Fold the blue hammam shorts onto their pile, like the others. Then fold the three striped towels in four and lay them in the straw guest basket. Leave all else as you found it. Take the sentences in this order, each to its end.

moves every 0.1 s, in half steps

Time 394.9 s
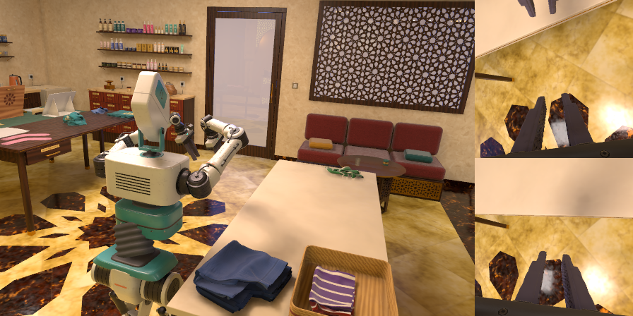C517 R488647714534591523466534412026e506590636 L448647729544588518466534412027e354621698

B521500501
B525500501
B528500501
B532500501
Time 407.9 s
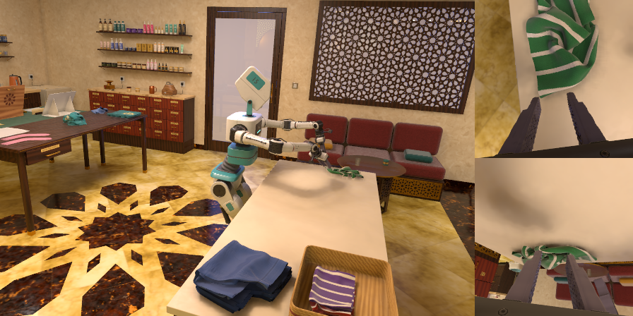C517 R668682827559564549436500577040e565631754 L679686886531595490468500405037e609636947

L537530501496500488500
L544538500494500485500
L548542498493500483500e493520505
L544542496495500482500e496520501
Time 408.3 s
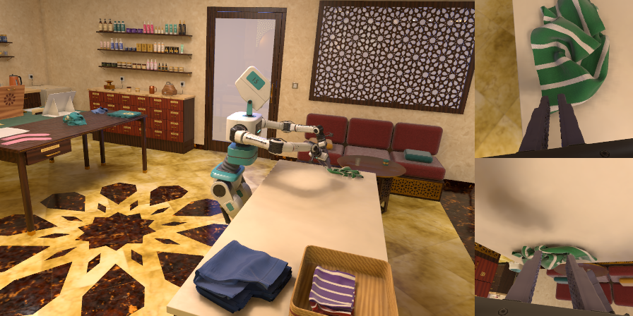C517 R668682827559564549436500577040e565630754 L687693885539591487468500405015e608641947

L537542496497500485500e496520498
R500502500 L530544494
L525540494
L520530493
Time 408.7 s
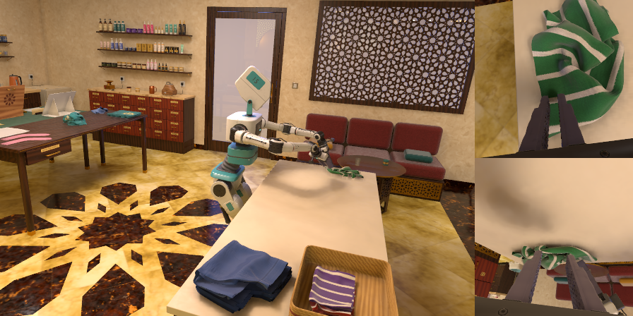C517 R668682827559564549436500577040e565630754 L695702884546588485468500405015e608645944

L518520495
L520510493
L521504492
L524504493
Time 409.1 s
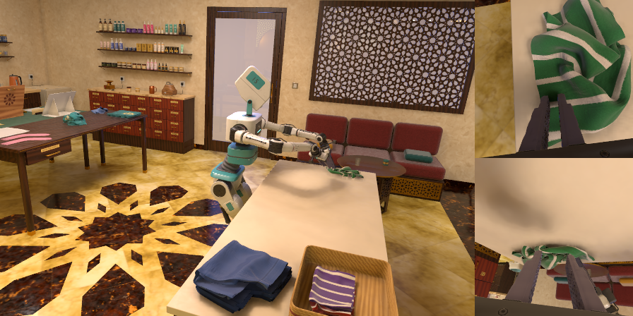C517 R668682827559564549436500577040e565630754 L699705883546588485468500405015e609645939

L527504493
L530504491
L532504490
L529504489
